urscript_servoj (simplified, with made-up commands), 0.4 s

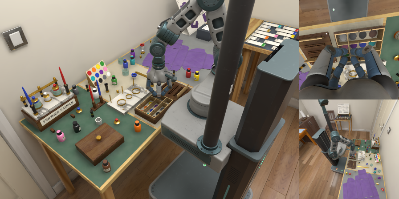R joints 81 -116 15 131 0 34 -8, 324 1 845, 0 0 -100, 74 67 0, 19, tips 0 -19 157, 19 0 157, 0 19 157, -20 0 158. Torso joints 569. Base. Camera -266 662 1595, 53 -53 -67, -73 -68 -3
servoj([1.4164, -2.0196, 0.2607, 2.2921, -0.0012, 0.5921, -0.1369])
rq_move(225)
set_thumb([0.000, -0.019, 0.157])
set_index([0.019, 0.000, 0.157])
set_middle([0.000, 0.019, 0.157])
set_ring([-0.020, 0.000, 0.158])
set_torso([0.569])
set_base([0.000, 0.000, 0.0000])

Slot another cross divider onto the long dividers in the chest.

servoj([1.4768, -1.9517, 0.2267, 2.2821, -0.0025, 0.6364, 0.0381])
rq_move(224)
set_thumb([0.000, -0.019, 0.158])
set_middle([0.000, 0.020, 0.158])
set_ring([-0.019, 0.000, 0.158])
set_base([0.000, 0.000, -0.0001])
